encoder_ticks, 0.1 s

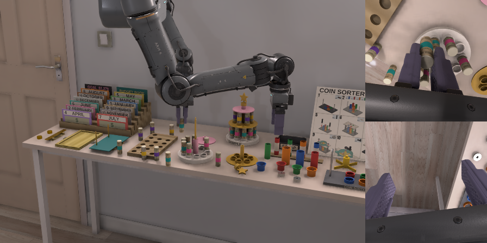R joints 13 -4 -21 89 6 -103 15, 483 -87 287, 0 0 -100, 0 100 0, 94. L joints -23 68 -44 114 -29 -42 16, 118 349 150, -2 0 -100, 97 22 -2, 19. Torso joints 786. Base. Camera 309 -1626 824, -9 94 -32, 100 9 -1
2201,2004,1806,3056,2119,881,2224,94,1784,2820,1550,3343,1718,1573,2234,19,786,0,0,2048

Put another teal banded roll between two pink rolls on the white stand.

2201,2004,1806,3057,2119,881,2224,94,1794,2815,1586,3353,1654,1571,2375,17,786,0,0,2048
